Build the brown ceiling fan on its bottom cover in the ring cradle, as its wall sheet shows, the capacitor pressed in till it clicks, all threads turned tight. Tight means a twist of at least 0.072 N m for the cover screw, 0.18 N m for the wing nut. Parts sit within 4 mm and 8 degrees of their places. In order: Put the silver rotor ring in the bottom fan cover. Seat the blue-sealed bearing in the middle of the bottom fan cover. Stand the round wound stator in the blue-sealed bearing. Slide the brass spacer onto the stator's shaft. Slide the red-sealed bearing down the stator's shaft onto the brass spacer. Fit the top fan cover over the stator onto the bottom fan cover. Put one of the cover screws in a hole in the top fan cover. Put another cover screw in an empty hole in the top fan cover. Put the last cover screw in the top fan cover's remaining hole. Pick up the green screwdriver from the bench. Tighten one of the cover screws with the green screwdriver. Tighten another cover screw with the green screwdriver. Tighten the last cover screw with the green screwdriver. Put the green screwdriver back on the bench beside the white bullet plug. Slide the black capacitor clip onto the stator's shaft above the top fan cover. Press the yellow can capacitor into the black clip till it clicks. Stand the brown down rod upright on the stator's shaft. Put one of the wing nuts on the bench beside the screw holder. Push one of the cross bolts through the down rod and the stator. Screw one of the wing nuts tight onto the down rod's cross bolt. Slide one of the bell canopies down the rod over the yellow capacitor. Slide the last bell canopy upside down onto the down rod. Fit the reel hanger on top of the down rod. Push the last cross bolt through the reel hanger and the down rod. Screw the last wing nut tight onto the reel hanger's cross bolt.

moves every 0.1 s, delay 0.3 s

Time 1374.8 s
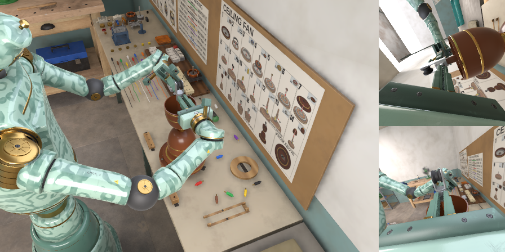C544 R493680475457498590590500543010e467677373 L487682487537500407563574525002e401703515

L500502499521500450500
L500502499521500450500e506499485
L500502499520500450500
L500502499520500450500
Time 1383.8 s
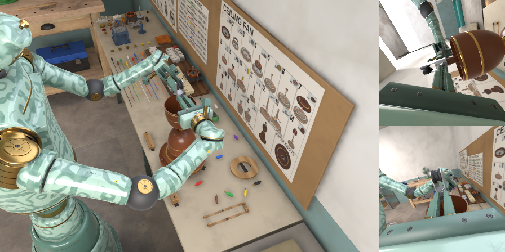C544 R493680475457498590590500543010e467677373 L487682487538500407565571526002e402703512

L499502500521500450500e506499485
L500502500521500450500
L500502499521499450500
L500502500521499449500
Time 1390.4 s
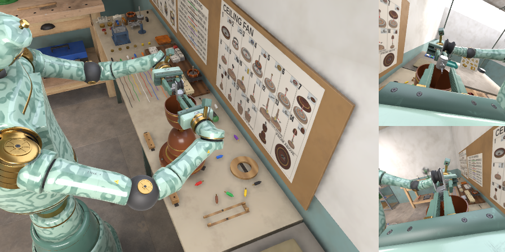C544 R493680475457497590590500543010e467677373 L487683487537500407409480463038e395694534

hold
hold
L500499500
hold
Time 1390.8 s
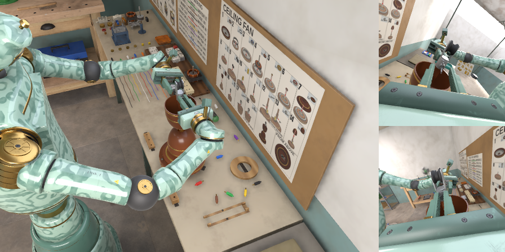C544 R493680475457497590590500543010e467677373 L487683487538500407411470464020e394694535

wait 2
L500499500505500487500
L500499500513500467500
L500499500518500454500
L500499499520500450500
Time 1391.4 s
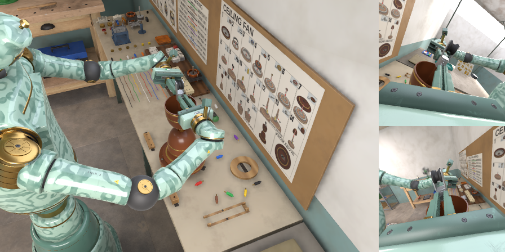C544 R493680475457497590590500543010e467678373 L487683487537500407411472464002e395694534

L500499500520500449500
L500499500520500449500e505510482
L499499499519500449500
L499499499520500449500
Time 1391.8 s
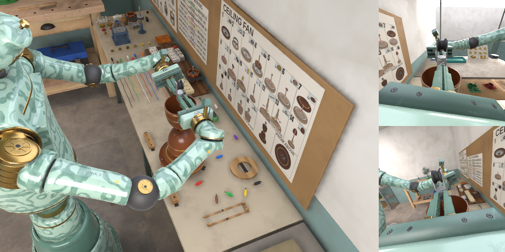C544 R493680475457497590590500543010e467677373 L487683487538501407412531465002e396697531

L499499499520501449500
L499499499520501450500
L500499499520500450500
L499500499521500449500
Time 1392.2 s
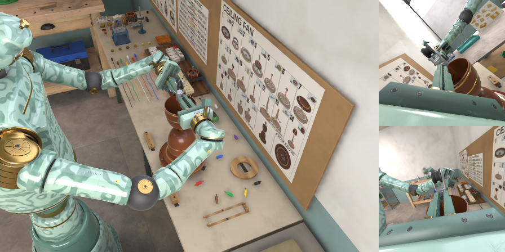C544 R493680475457498590590500543010e467677373 L487683487538500408458589483002e397700524

L499500499521500449500
L499500499521500450500e506503484
L499501499521500450500
L499501499520500450500
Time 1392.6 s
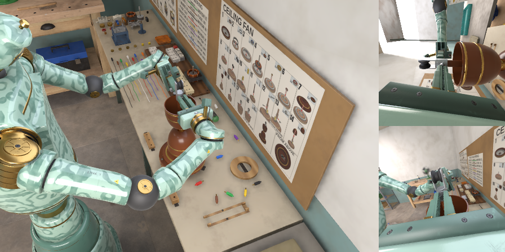C544 R493680475457498590590500543010e467677373 L487682487538500407529595512002e399702519

L499502499521500450500
L500502499521500450500
L500502499521500449500e506500485
L500502499521500449500
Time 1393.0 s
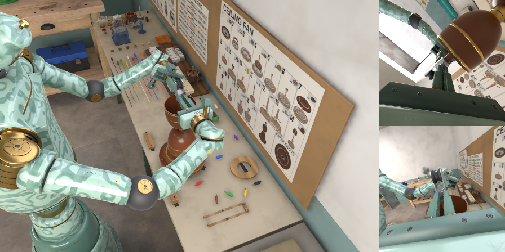C544 R493680475457498590590500543010e467677373 L487682487537499407583545533002e401703513

L500502500521499450500
L500502500521499450500
L500502500521499450500e506498485
L500502500521500450500
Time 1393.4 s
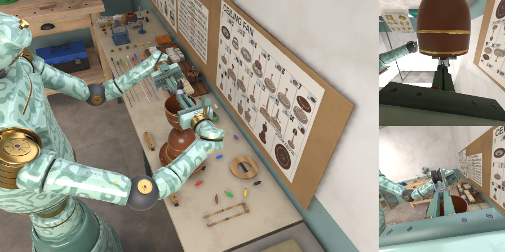C544 R493680475458498590591500543010e467677373 L487682486537499407588468535002e404703507

L500502500521500450500
L500502500521500449500
L500501500521500449500
L501501500521500450500
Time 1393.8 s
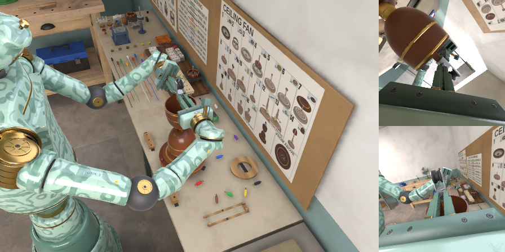C544 R493680475458498591591500542010e467678373 L486682486537500407541410517002e406702501

L501501500520500450500
L500500501520500449500
L500500501519499454500
L500499501516499461500e508491487
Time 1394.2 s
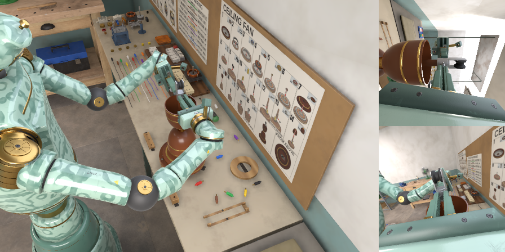C544 R493680475458497591591500542010e467678373 L487683486537500407470405488002e408701498

L500498501513500465500
L500499500510500474500
L500500499505500487500
hold
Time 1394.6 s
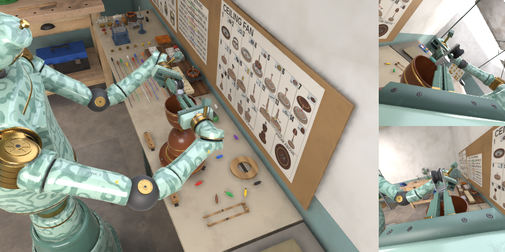C544 R493680475458497591591500542010e467678373 L487683486537501407420449467002e410698493

L499499501
hold
hold
hold
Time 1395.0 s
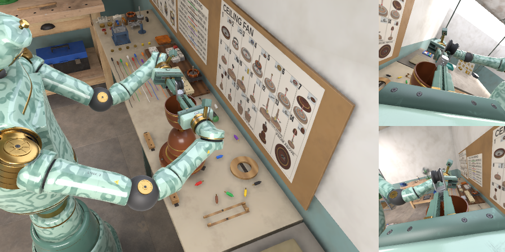C544 R493680475457497590590500543010e467677373 L487683486537500407411472464002e415692487

hold
L499499501500500500536
hold
hold
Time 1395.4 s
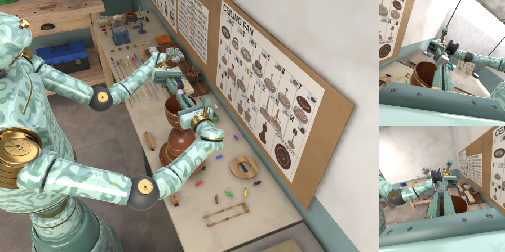C544 R493680475457497590590500543010e467678373 L487683486537500407411472464002e415692487

L500500499
hold
hold
L500499500497500507500
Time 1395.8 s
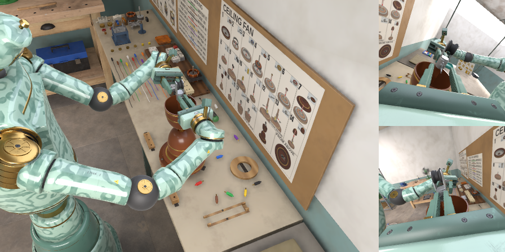C544 R493680475457497590590500543010e467677373 L487683486537500407411472464038e415692487

L500499500489500526500e492513512
L499499500483500542500e485522522
L499501500480500550500
L499500500479500551500
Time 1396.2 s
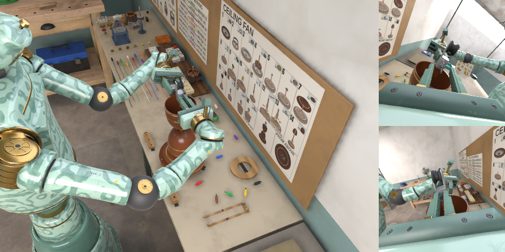C544 R493680475457497590590500543010e467677373 L487683486537500407413464465038e415692487

L499499499479500550500
L499499499480500550500
L499499500480500550500
L499499501479500550500e495504511
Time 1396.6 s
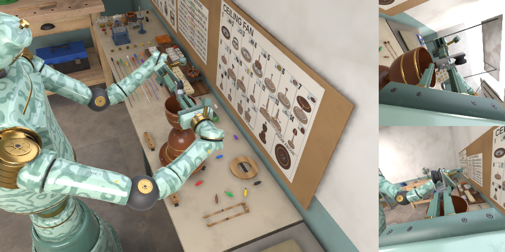C544 R493680475457497590590500543010e467677373 L487683486537500407469406487038e409700496

L500499501479500550500
L500499500480500550500
L500499500480501550500e495503512
L499499500479501550500
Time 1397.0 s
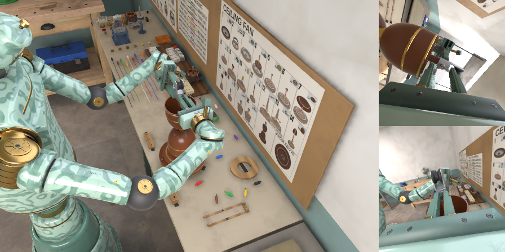C544 R493680475457498590590500543010e467677373 L487683486537500407540410516038e406702501

L500499500479500551500
L500500500480500551500e495501512
L500500501480501550500
L500500500480501550500
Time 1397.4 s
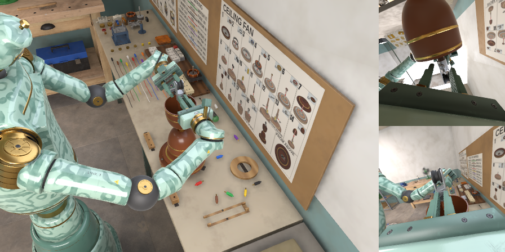C544 R493680475457497590590500543010e467678373 L487682486537500407584457534038e405703505

L500500500480500550500
L500500500480500550500e495500512
L500500501479500550500
L500499500479501550500
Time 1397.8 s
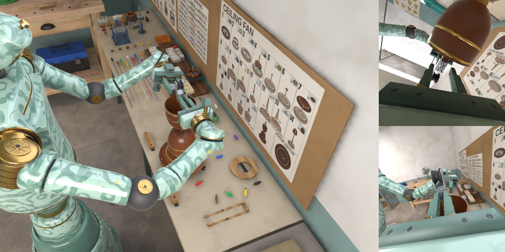C544 R493680475457497590590500543010e467677373 L487683486537500407587534535038e402703510

L500500500480501550500
L499500500480500550500e496497512
L499500500480500551500
L499500500480500551500
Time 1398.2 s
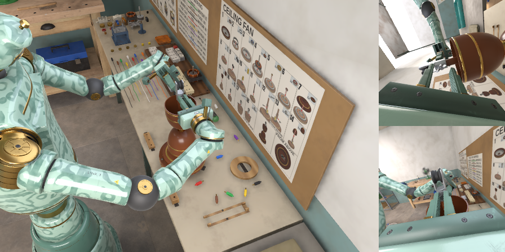C544 R493680475457497590590500543010e467678373 L487683486537500407540590516038e400702516

L499501500480500550500
L499500500479500550500
L499500500479501550500
L499500500480501550500e498495512
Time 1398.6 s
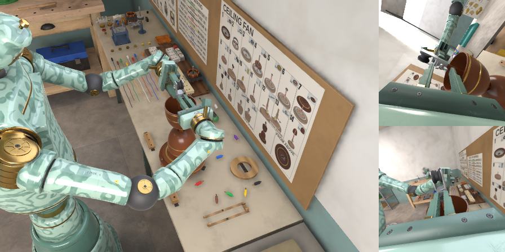C544 R493680475457498590590500543010e467677373 L487683486538501407468594488038e398701522

L499500500480500550500
L499499499480500550500
L499499500480500550500
L499500500483500543500
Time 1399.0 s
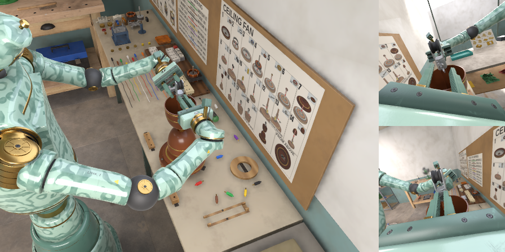C544 R493680475457497590590500543010e467678373 L487683486537500407416543467038e397698528

L499500500490500524500
L500499500497500508500
hold
hold
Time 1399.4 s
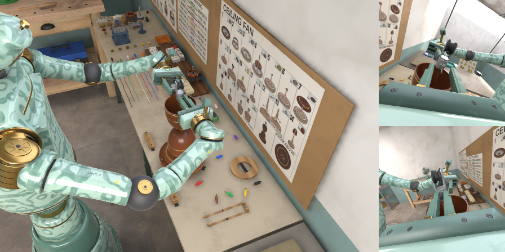C544 R493680475457497590590500543010e467678373 L487683486537500407411473464038e395695533

L499500500500500499462
hold
hold
hold
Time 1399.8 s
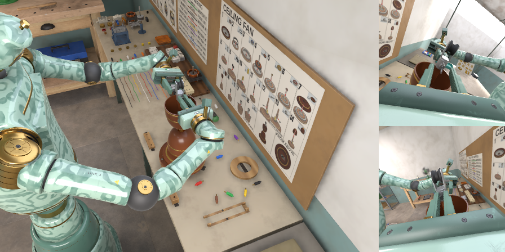C544 R493680475457497590590500543010e467678373 L487683486537500407411472464038e395695534

hold
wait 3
L500500499508500479500
L500499499517500457500
L501499499521500447500
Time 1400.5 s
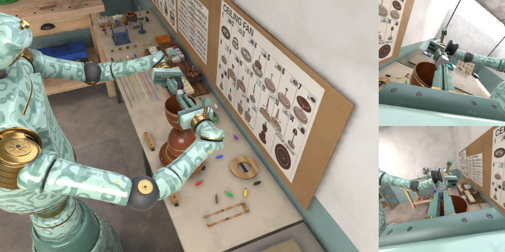C544 R493680475457497590590500543010e467678373 L487683486537500407411472464002e395695533

L501499500521500447500
L500499500521500446500
L500499499521500446500
L500499499521500446500
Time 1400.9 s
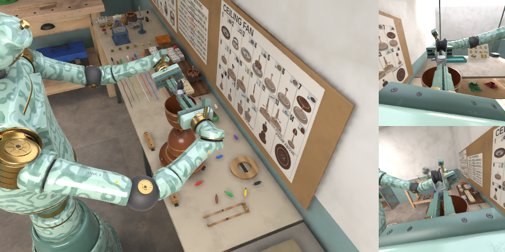C544 R493680475457498590590500543010e467678373 L487683486537501407413534465002e396697530

L500499499521500447500e506506482
L499499499521500447500
L499499499521500447500
L499500499521501447500
